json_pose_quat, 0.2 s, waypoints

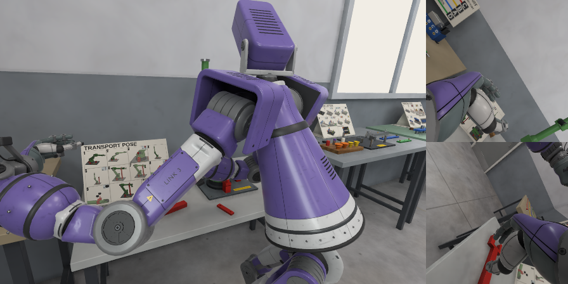R 389 160 134, 39 -2 -92, 17 98 5, 48, tips 15 15 125, 24 78 125, 6 78 125, -10 40 66. L 477 385 415, 3 -100 5, -100 -3 1, 50, tips 15 -14 124, 24 -79 125, 6 -80 125, -10 -40 66. Base. Camera -226 608 614, 60 -75 -29, -77 -63 4
{"right": {"position": [0.389, 0.160, 0.134], "rotation": [0.201, 0.090, 0.975, 0.007], "gripper": 0.048, "thumb": [0.015, 0.015, 0.125], "index": [0.024, 0.078, 0.125], "middle": [0.006, 0.078, 0.125], "ring": [-0.010, 0.040, 0.066]}, "left": {"position": [0.477, 0.385, 0.415], "rotation": [0.507, 0.496, -0.477, 0.520], "gripper": 0.050, "thumb": [0.015, -0.014, 0.124], "index": [0.024, -0.079, 0.125], "middle": [0.006, -0.080, 0.125], "ring": [-0.010, -0.040, 0.066]}, "base": [0.000, 0.000, 0.000]}

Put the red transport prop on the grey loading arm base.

{"right": {"rotation": [0.201, 0.090, 0.975, 0.009], "index": [0.024, 0.077, 0.125], "middle": [0.006, 0.077, 0.126]}, "left": {"position": [0.477, 0.384, 0.415], "rotation": [0.507, 0.496, -0.477, 0.519], "index": [0.024, -0.080, 0.125], "ring": [-0.010, -0.041, 0.066]}, "base": [0.003, 0.019, 0.034]}
